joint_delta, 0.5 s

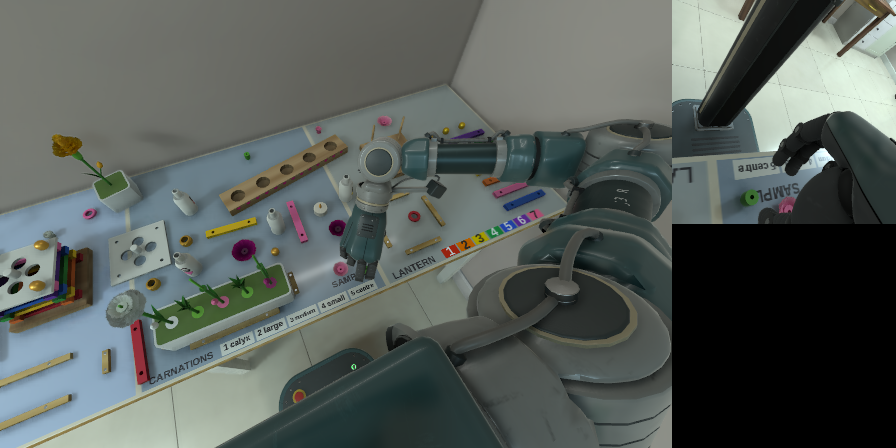R joints 54 70 -78 123 106 -79 -95, 283 -188 71, 0 1 -100, -77 64 0, 38, tips 15 20 124, 24 74 125, 7 73 125, -10 40 66, -21 39 60. Torso joints 713. Base. Head -26 60. Camera 112 -33 618, 45 -21 -87, -43 -90 0

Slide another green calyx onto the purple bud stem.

R450471476450452543463486t500508500i500493500m500492500r500500500l500501499 B500500500
